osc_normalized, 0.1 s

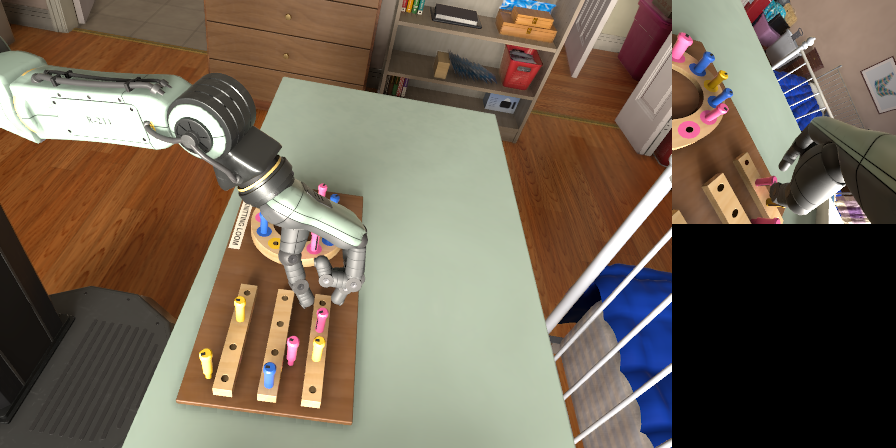R 572 -102 95, 13 -37 -92, 96 29 2, 10, tips 20 35 149, 21 77 151, 8 52 90, -13 48 79. Camera 573 -467 582, 0 71 -70, 98 13 13

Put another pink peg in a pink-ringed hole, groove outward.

[0.005, -0.001, -0.003, -0.011, -0.011, 0.005, 0.82, 0.000, 0.000, 0.000, 0.000, 0.000, 0.000, 0.000, 0.000, 0.000, 0.000, 0.000, 0.000]
